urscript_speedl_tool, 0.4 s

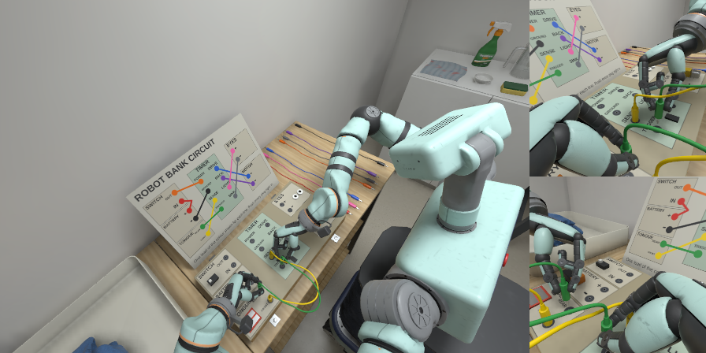R -9 645 243, -20 73 -65, -95 2 31, 2, tips 12 29 105, 13 49 105, 6 38 55. L -72 644 172, 62 76 16, 25 1 -97, 1, tips 14 -29 105, 14 -48 105, 5 -38 52. Base. Camera 1568, -7 77 64, 100 9 0

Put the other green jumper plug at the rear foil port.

speedl(in_tool([-0.022, 0.003, 0.024, 0.02, 0.00, 0.02]), a=5) # right
rq_move(255) # right
set_thumb([0.000, 0.000, 0.000]) # right
set_index([0.000, 0.000, 0.000]) # right
set_middle([0.000, 0.000, 0.000]) # right
speedl(in_tool([-0.020, 0.001, 0.022, 0.01, -0.02, 0.00]), a=5) # left
rq_move(255) # left
set_thumb([0.000, 0.000, 0.000]) # left
set_index([0.000, 0.000, 0.000]) # left
set_middle([0.000, 0.000, 0.000]) # left
set_base([0.000, 0.000, 0.000])
